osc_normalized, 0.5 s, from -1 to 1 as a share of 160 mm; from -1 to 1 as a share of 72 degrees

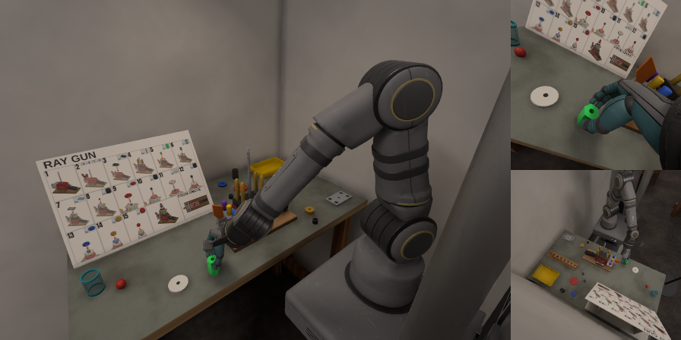R 342 273 43, 6 30 -95, 98 -21 0, 31, tips 13 17 105, 20 61 106, 5 61 105. Base. Camera -79 437 507, 73 -52 -45, -59 -80 -3

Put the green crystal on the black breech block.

[0.000, 0.000, 0.000, 0.000, 0.000, 0.000, 0.81, 0.001, 0.006, -0.006, 0.001, -0.019, 0.001, 0.001, -0.044, 0.000, 0.000, 0.000, 0.000]
